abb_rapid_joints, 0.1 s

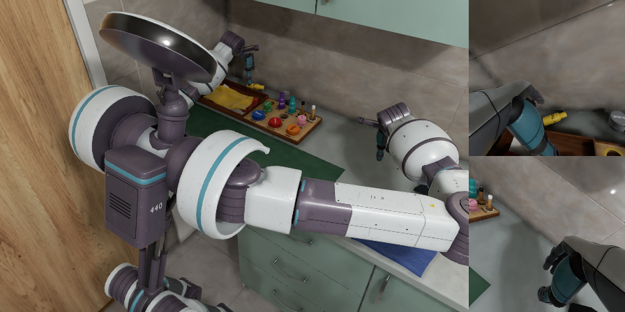R joints 102 71 -89 110 -120 56 -136, 716 -371 112, 0 0 -100, 100 7 0, 40, tips 21 28 153, 30 88 154, 6 88 155. L joints 68 26 -18 79 19 -83 40, 926 339 121, 11 -15 -98, -89 -45 -3, 85, tips 21 14 152, 22 -128 153, 8 -54 93. Torso joints 502. Base. Camera -392 -560 1004, 59 46 -66, 58 -81 -5
T_ROB_R: MoveAbsJ [101.6,70.6,-89.3,109.8,-120.1,55.5,-135.7], vmax, fine, tool0;
T_ROB_R: g_MoveTo 40.0;
T_ROB_R: Set_thumb [21.0,27.8,153.4];
T_ROB_R: Set_index [30.4,88.0,154.4];
T_ROB_R: Set_middle [5.6,88.3,154.7];
T_ROB_L: MoveAbsJ [67.7,25.9,-18.5,79.4,19.0,-83.0,40.3], vmax, fine, tool0;
T_ROB_L: g_MoveTo 84.5;
T_ROB_L: Set_thumb [21.4,13.8,151.7];
T_ROB_L: Set_index [22.1,-128.2,153.3];
T_ROB_L: Set_middle [8.4,-54.0,93.3];
Set_torso [502.1];
Set_base [0.0,0.0,0.0];

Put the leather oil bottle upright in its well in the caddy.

T_ROB_R: g_MoveTo 40.1;
T_ROB_R: Set_thumb [21.0,27.9,153.4];
T_ROB_R: Set_index [30.3,88.0,154.3];
T_ROB_L: MoveAbsJ [67.8,26.1,-18.8,79.4,19.2,-82.7,39.3], vmax, fine, tool0;
T_ROB_L: g_MoveTo 84.4;
T_ROB_L: Set_thumb [21.4,12.8,152.7];
T_ROB_L: Set_index [21.1,-128.2,153.3];
T_ROB_L: Set_middle [8.4,-54.0,93.2];
Set_base [-0.1,0.0,0.0];
